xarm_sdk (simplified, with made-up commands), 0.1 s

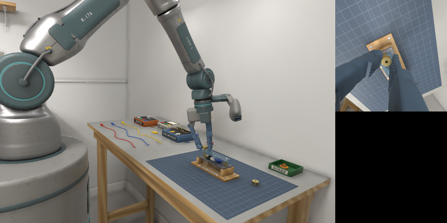R 597 -32 74, 14 -10 -99, 77 -61 17, 19. Base. Camera 35 -643 344, 52 84 -17, 85 -52 4
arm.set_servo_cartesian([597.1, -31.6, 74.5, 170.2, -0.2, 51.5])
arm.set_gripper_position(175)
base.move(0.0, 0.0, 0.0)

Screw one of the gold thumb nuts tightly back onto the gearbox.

arm.set_servo_cartesian([597.0, -31.8, 74.1, 170.2, -0.2, 51.7])
arm.set_gripper_position(317)
